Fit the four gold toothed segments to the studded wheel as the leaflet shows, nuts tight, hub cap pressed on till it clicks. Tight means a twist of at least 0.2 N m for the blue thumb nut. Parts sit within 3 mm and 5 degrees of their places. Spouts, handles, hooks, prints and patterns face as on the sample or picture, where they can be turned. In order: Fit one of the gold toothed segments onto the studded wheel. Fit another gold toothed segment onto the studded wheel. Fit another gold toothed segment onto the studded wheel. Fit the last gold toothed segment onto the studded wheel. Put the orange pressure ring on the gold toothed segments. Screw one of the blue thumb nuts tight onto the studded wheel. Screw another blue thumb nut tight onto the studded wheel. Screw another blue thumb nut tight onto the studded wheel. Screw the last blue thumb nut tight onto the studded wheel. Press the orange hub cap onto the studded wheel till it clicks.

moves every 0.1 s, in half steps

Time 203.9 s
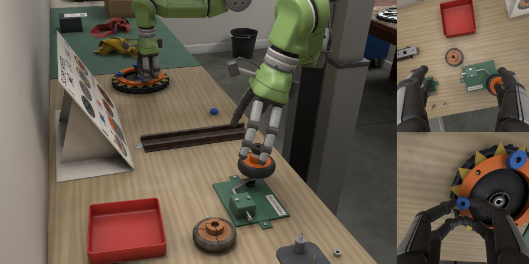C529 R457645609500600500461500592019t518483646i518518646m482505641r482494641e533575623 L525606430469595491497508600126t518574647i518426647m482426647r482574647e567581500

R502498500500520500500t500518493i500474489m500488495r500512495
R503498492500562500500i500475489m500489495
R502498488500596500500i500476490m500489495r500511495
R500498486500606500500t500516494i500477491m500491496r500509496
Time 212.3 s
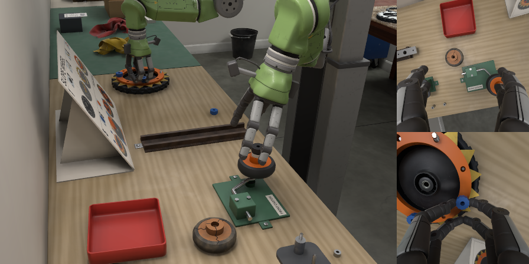C529 R450645604500600500559500419019t518482646i518517647m482505642r482495642e525580621 L525606430469595491497508600126t518574647i518426647m482426647r482574647e567581500

R493498517500608500500t500515494i500475489
R497500518500606500500m500490495r500510495
R501500518500606500500i500476490m500491495r500509495
R503498519500606500500t501514495i500477491m500491496r500509496
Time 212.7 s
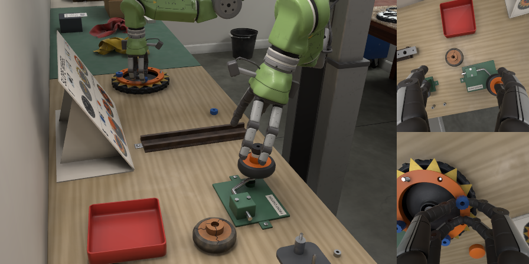C529 R449645608500600500483500402019t518482646i518517647m482506642r482494642e525581622 L525606430469595491497508600126t518574647i518426647m482426647r482574647e567581501

R507498517500608500500i500478491m500492496r500508496
R510500516502608500500
R512500514502608500500t500513495i500480492m500493497r500507497
R516500511500606500500t500512495i500481492m500494497r500505497
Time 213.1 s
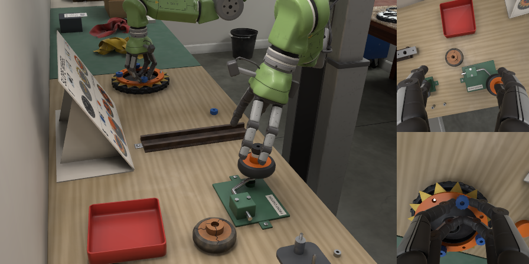C529 R451645611500600501417500445020t519482646i518517647m482506643r482494642e526583623 L525606430469595491497508600126t518574647i518426647m482426647r482574647e567581500

R517500509500606500500i500482493m500495498r500504498
R517500505500608500500t500511496i500483493m500496498
R518500503500594500500t500507498i500489496m500498499r500503499
R512500502500564500500t500501500i500498500m500499500r500501500
